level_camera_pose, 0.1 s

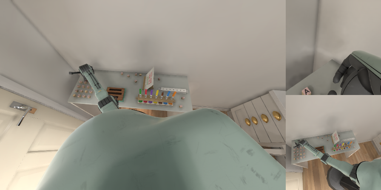R -548 721 577, -38 92 -8, -27 -3 96, 10, tips 22 36 129, 24 77 130, 8 52 90, -13 49 80. Base. Head -33 62. Camera 775, 0 88 47, 100 0 0
R363680394462592492473497596010t500500500i500500500m500500500r500500500 B500500500 E500500

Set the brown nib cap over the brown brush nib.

Rt499500500
